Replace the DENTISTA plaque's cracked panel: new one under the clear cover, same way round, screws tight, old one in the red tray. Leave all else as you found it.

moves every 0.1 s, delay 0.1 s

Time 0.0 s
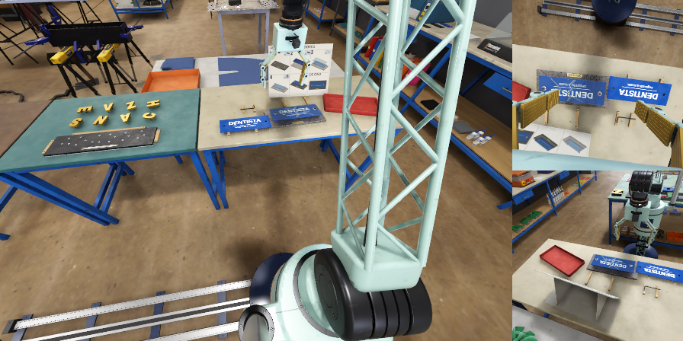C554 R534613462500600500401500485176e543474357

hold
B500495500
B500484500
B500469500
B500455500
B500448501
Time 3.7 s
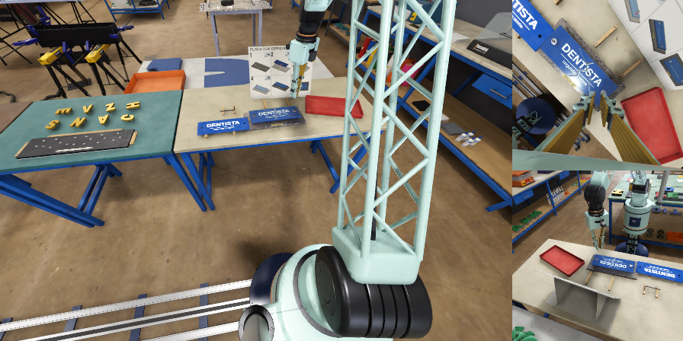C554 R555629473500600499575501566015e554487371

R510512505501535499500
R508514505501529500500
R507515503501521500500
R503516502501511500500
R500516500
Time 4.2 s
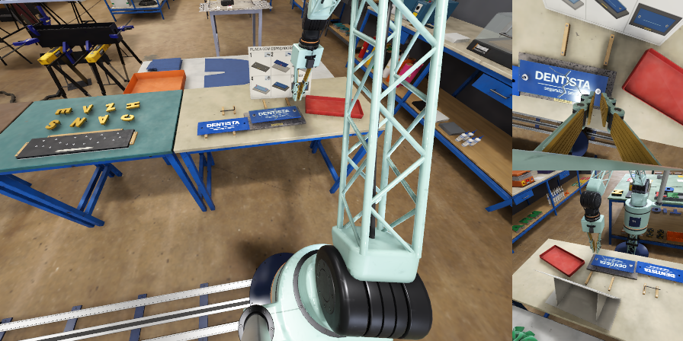C554 R560636476499600500598501519015e556491375

R500511500
R500505500
hold
hold
hold
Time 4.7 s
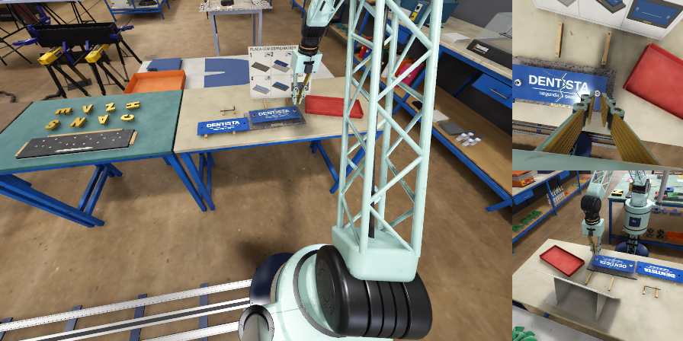C554 R560640476500600500598500519015e556492376

hold
R500510500
R500521500
R500525500
R500521500500500499500
R500514500
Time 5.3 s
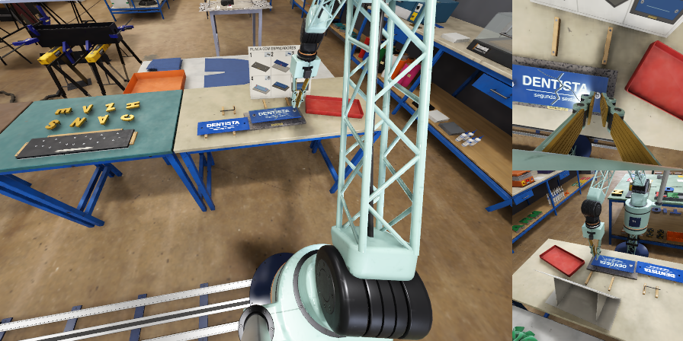C554 R560648476500600500598500519015e556496379

R499513500500500500500
R500509499
R500507500
R500507500
R500509500
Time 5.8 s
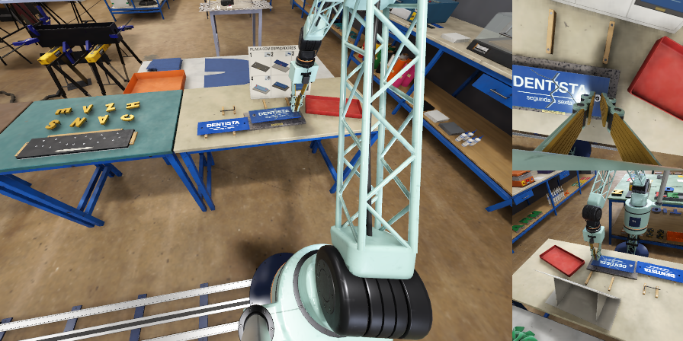C554 R560653476500600500598500519015e556498381

R500512500
R500514500
R500515500
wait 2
R500515500500499500492
R500515500500497500492
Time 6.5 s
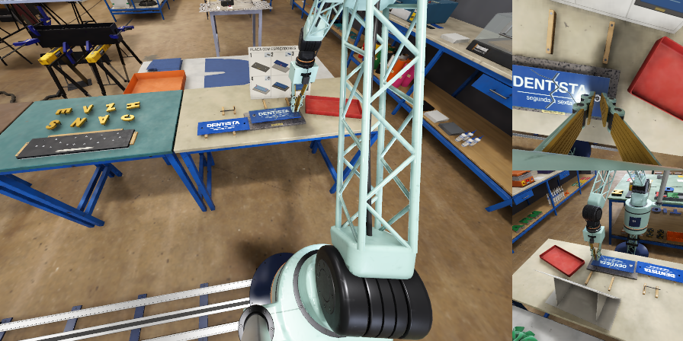C554 R560653476500600500598500519016e556498381

R500515500499496500493
R500515500499494500495
R500514500500481500495
R500514500500467500495
R500514500500459500500
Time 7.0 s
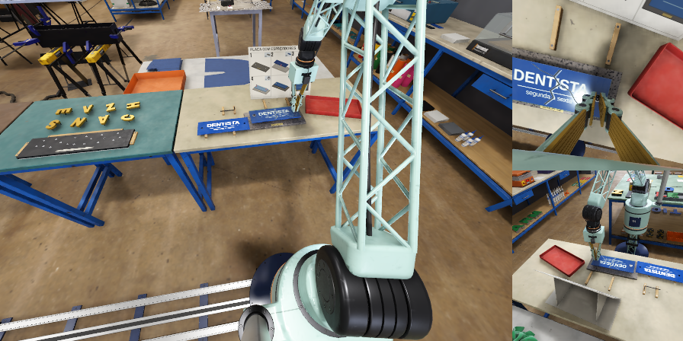C554 R559653476500600500592500538009e556498381

R501514500499458500500
R501514500500458500500
R501514500500458500500
R501514500500458500500
R501514500499459499500
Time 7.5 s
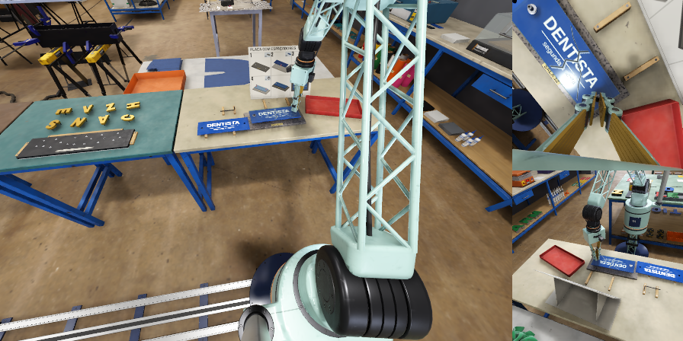C554 R559653476500600500540500592009e556498381

R501514500500459499500
R501514500500458500500
R501514501500458500500
R501514501499459500500
R501514501500459499500
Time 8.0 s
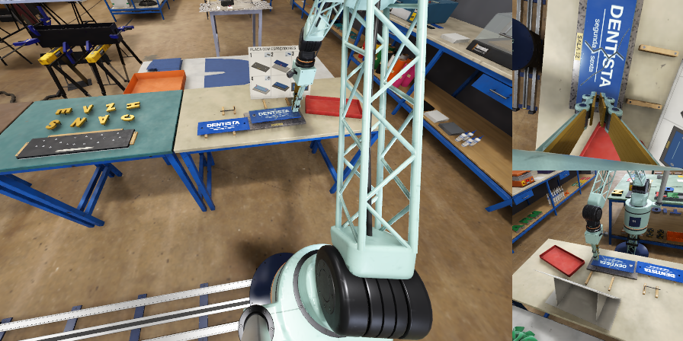C554 R559653476500600500466500594008e556498382

R501514501500459499500
R501514501500458500500
R501514501500458500500
R501514501500459500500
R501514501500459499500
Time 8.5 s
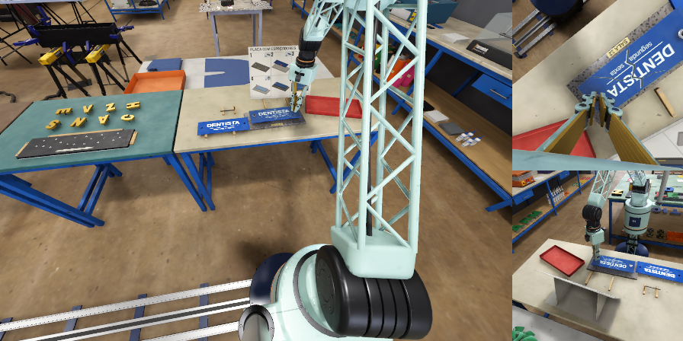C554 R559653476499600500411499545008e556498381

R501514501500458499500
R500514501500458500500
R500514501500459500500
R500514501500459500500
R500514501500459499500
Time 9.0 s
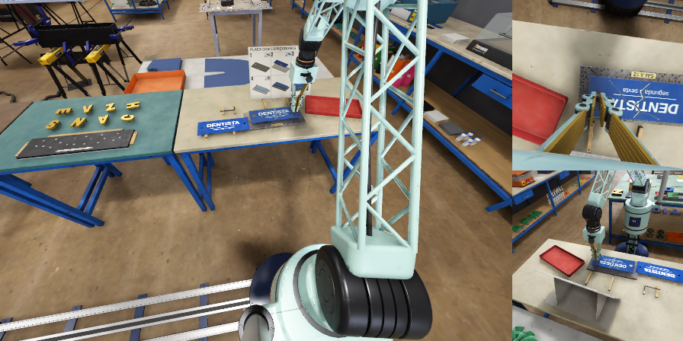C554 R559653476500600500404500472008e556498381

R500514501500459499500
R500514501500458500500
R500514501500458500500
R500514501500459500500
R500514501500459500500
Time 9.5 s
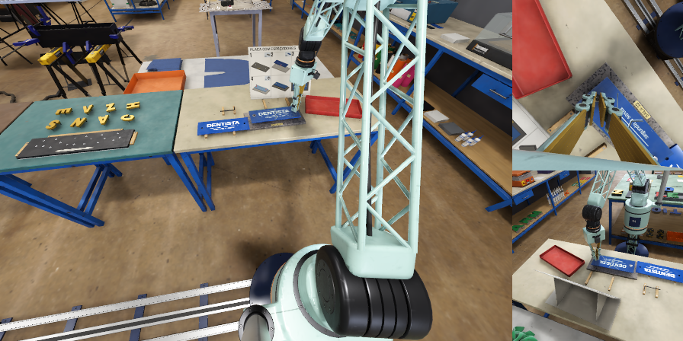C554 R560653476500600500450500414008e556498381

R500514501500459500500
R499514501500458500500
R499514501500458500500
R499514501500459500500
R500514500500459500500
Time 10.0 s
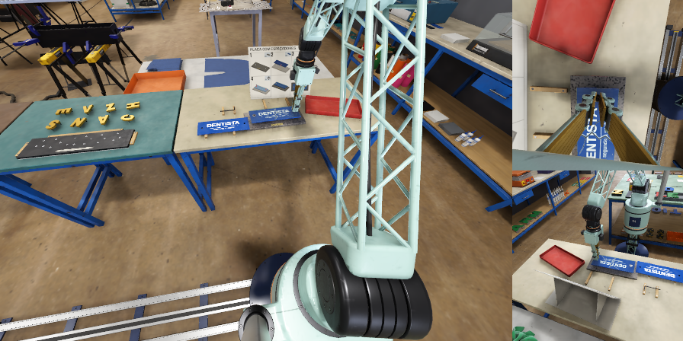C554 R560653476500600500523500403008e556498382

R500514500500458500500
R500514500500458500500
R499514500500458500500
R499513500500459500500
R500511500500462500500
